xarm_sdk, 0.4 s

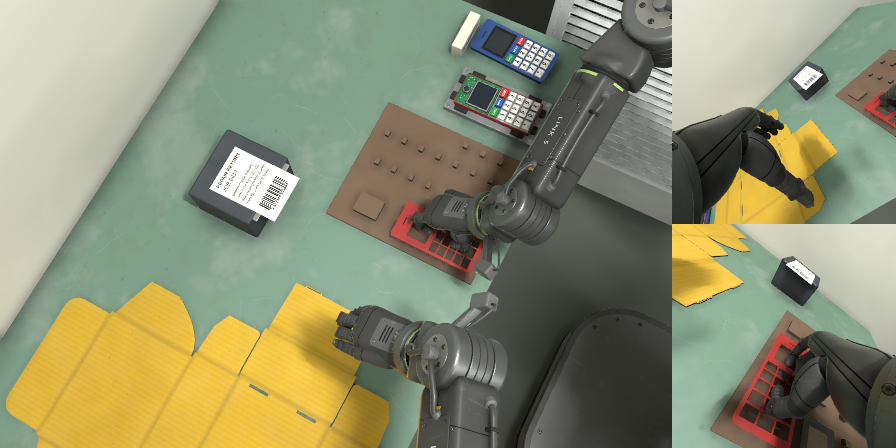R 501 -18 819, 0 14 -99, 100 -5 0, 18, tips 14 18 91, 14 60 92, 6 37 57, -8 33 52, -17 33 47. L 484 177 1011, 0 0 -100, -100 0 0, 81, tips 13 10 103, 18 -89 104, 3 -90 105, -11 -90 102, -24 -88 86. Camera 378 309 2010, 22 -22 -95, -88 -47 -9
right.set_servo_cartesian([501.3, -18.4, 819.4, -179.8, -7.9, 87.3])
right.set_gripper_position(189)
right.move_thumb(13.8, 17.7, 90.7)
right.move_index(14.3, 59.7, 92.0)
right.move_middle(5.7, 36.7, 57.1)
right.move_ring(-8.0, 33.4, 51.8)
right.move_little(-17.2, 32.5, 46.9)
left.set_servo_cartesian([484.3, 176.6, 1011.2, 179.8, 0.0, -89.9])
left.set_gripper_position(850)
left.move_thumb(12.7, 10.4, 103.3)
left.move_index(17.7, -89.1, 104.2)
left.move_middle(3.3, -89.6, 105.2)
left.move_ring(-10.5, -90.1, 102.1)
left.move_little(-23.7, -87.9, 85.7)

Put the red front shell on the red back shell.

right.set_servo_cartesian([500.6, -18.2, 825.1, -179.7, -7.8, 87.3])
right.set_gripper_position(33)
right.move_thumb(13.7, 21.3, 89.5)
right.move_index(14.9, 54.6, 90.5)
right.move_middle(5.7, 36.7, 55.6)
right.move_ring(-8.0, 33.3, 49.5)
right.move_little(-16.9, 32.5, 45.2)
